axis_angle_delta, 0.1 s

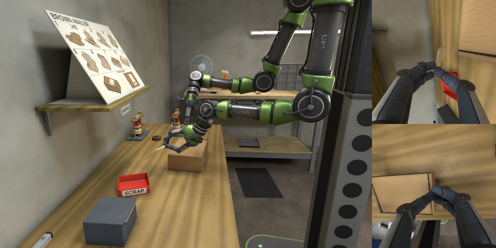R 568 -143 152, 13 14 -98, 6 -99 -14, 0, tips 0 -3 145, 12 4 146, -12 6 146. L 588 133 136, 91 -2 -41, -40 11 -91, 0, tips 0 8 145, 12 -4 146, -12 -6 146. Base. Camera 287 1017 498, 23 -93 -28, -97 -24 -1

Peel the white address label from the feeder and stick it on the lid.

right position: 0.0 0.0 0.0; gripper: 0.0; thumb: 0.0 0.1 -0.1; index: 0.0 -0.3 -0.1; middle: 0.0 0.0 0.0
left position: -2.8 -8.1 1.0; rotation: 0.03 -0.96 0.28 3.6; thumb: 0.0 -0.9 -0.4; index: 0.0 0.7 -0.3; middle: 0.0 0.6 -0.2
base: 0.0 0.0 0.0
